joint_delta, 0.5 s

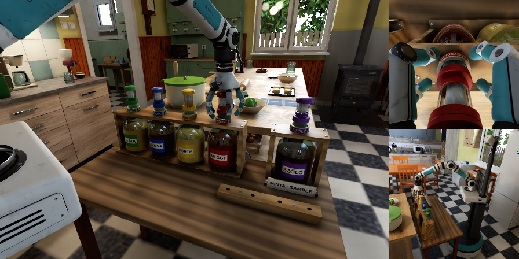R joints -4 47 72 0 61 -52, 718 53 237, 0 0 -100, 56 83 0, 78, tips 0 -46 146, 45 -15 146, 28 38 146, -28 38 147, -44 -15 147. Torso joints 693. Base. Camera 117 -390 491, 65 65 -40, 69 -72 -3

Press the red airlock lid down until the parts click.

R500463481500556500501t500500500i500500500m500500500r500500500l500500500 B500500500
